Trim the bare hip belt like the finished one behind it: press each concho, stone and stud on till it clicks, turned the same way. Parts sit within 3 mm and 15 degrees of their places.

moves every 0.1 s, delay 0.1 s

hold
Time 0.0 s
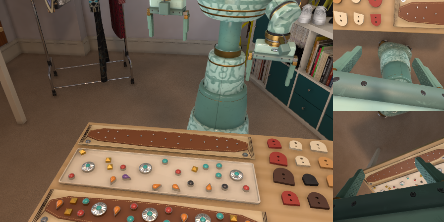C535 R501580480500600501596500471110e449513529 L581604446500600499404500529110e609558513

Le505500498
Le512501494
Le515501493
hold
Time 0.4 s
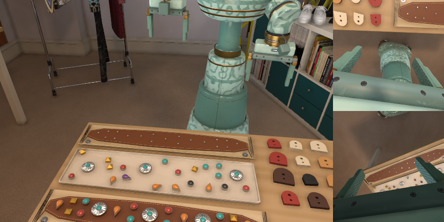C535 R501580480500600501596500471110e449513529 L580605446500600499404500529110e611559511

hold
R500499501
hold
hold
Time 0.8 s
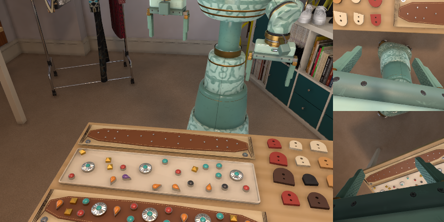C535 R501580480500600501596500471110e449513529 L581605446500600499404500529110e613559510

hold
B501499504
B504497512
B507495523
B510493534
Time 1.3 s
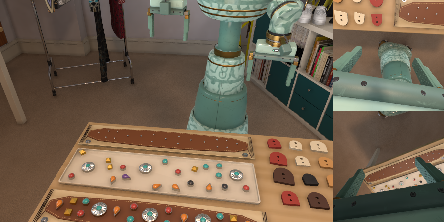C535 R502579479500600501596500472110e448513527 L582604446500600499404500528110e613559511

B513491545
B516489553
B518488560
B520487568
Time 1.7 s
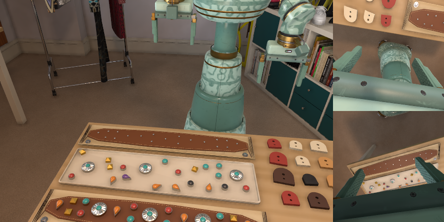C535 R507579466500600501599500485110e448513507 L591604444500600499401500515110e614559512

B521486572
B523485577
B523485577
B524485578
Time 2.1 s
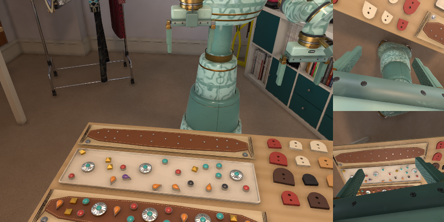C535 R520579447500600501600500507110e453513475 L606605443500600500400500493110e614559516

B523485575
B522486572
L500499501 B520487568
B518488561
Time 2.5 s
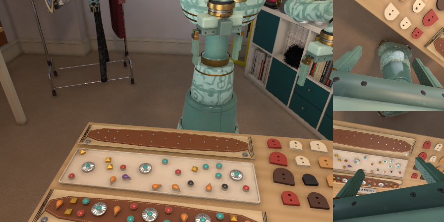C535 R538580430500600501595500530110e467513441 L623605447500600500405500470110e613559519

B516489554
B513491545
B510493535
B507495525
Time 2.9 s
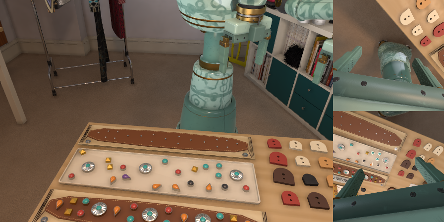C535 R553580421500600501589500545110e481513420 L634604452500600500411500454110e612559521

B504497513
hold
hold
hold
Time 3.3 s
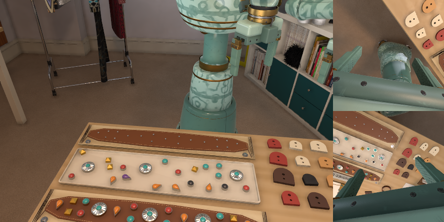C535 R558580419500600501587500550110e486513414 L637604453500600500413500450110e612559522

hold
hold
R500501500 L500501500
R500506501e502499496 L500506501e500506500
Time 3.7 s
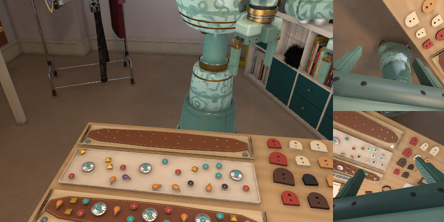C535 R557579419500600501587500550110e486513415 L637604453500600500413500450110e612559521

R500513501e503501494 L500513501e500515500
R500519500e503507493 L500520500e500521500
R500525500e503512495 L500525500e501522500
R500526500e504514496 L500526500e502521501
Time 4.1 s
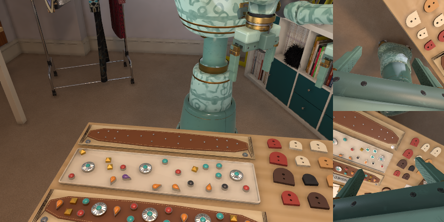C535 R557584419499600500587500550110e487515413 L637609454500600500413500450110e612564522

R500522501e503514496 L500522501e501520500
R500519501e502514496 L500519501e500521500
R500518500e502515496 L500518500e499521499
R500520500e502516496 L500520500e500521499
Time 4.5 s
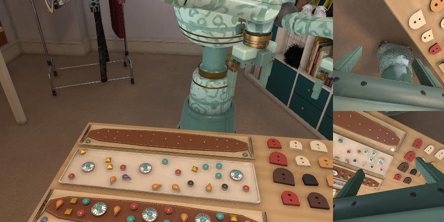C535 R557596419499600500587500549110e488521411 L637620454500600500413500450110e613573522

R500519500e502515496 L500519500e500521499
R500518500e502514496 L500519500e499521499
R500519501e502514496 L500520500e499521499
R500517501e502513495 L500517500e499521499
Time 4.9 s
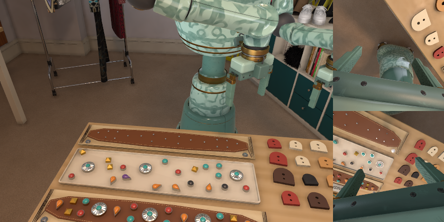C535 R557603419499600500587500549110e489528409 L637628453500600500413500450110e612583522

R500511500e501509495 L500510500e497519498
R500503500e501502497
Re501498499
L499500501
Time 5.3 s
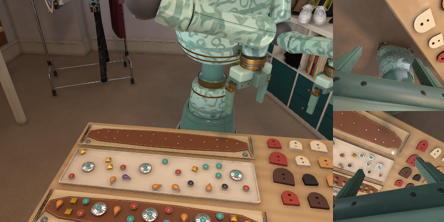C535 R557609419499600500587500549110e490531408 L637634453500600500413500450110e611590521

hold
hold
R496509494500501500460 L500500500
R490517486500503499460
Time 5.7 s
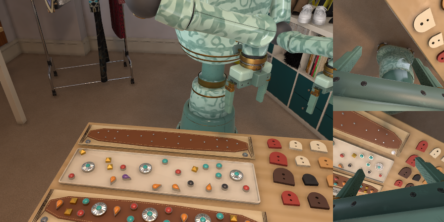C535 R557609419499600500587500549110e490531408 L637634453500600500413500450110e612590521

R482524474500506499460
R477527465500509500460
R474529461500510500460
R474529462499510500485
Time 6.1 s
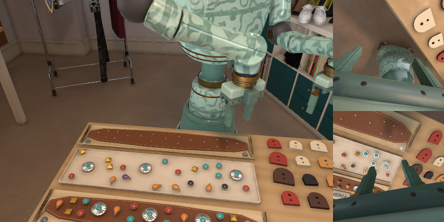C535 R551619408500600501591500541041e484535409 L637634454500600500413500450110e612590521

R473529463499510500500
R473529462500510500500
R474528462500510500500
R476527465499509500500
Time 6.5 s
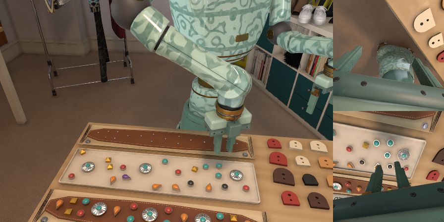C535 R541631394500600501596499529026e481540412 L637634453500600500413500450110e612590521

R483524475499506500500
R490518485499504500500
R496509493
R499503498
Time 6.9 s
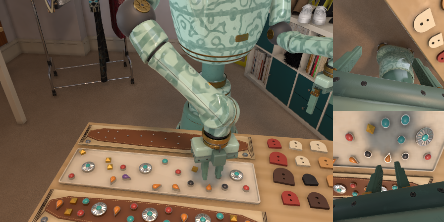C535 R532642380501600501598499518026e483545413 L637634453500600500413500450110e612590521

hold
hold
R501513503500501501500
R501525504
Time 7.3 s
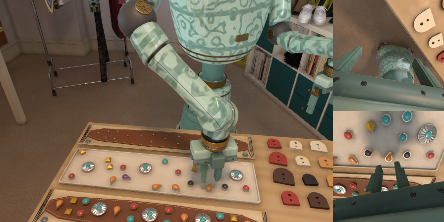C535 R532643379501600500599499517026e484546414 L637634453500600500413500450110e612590521

R501525503
R500518501
R500509501
R500502501500500500474
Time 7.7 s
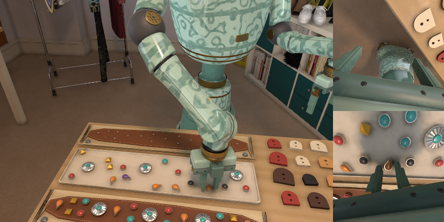C535 R532653380500600500599500516026e489552416 L637634453500600500413500450110e612590521

hold
hold
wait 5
R500498500
R500489500
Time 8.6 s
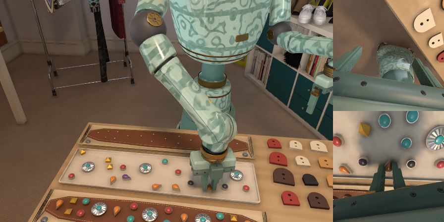C535 R532654380500600501599500516016e489552416 L637634453500600500413500450110e612590521

R500481501500501500500
R503483504500506500500
R505488507500513500500
R509492513500523500500
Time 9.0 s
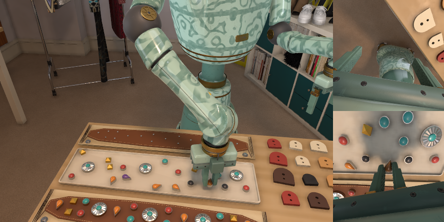C535 R532648381500600500599500512016e486549414 L637634453500600500413500450110e612590521

R511494518500532500500
R512496520500536500500
R513496520500537499500
R513496520499536499500
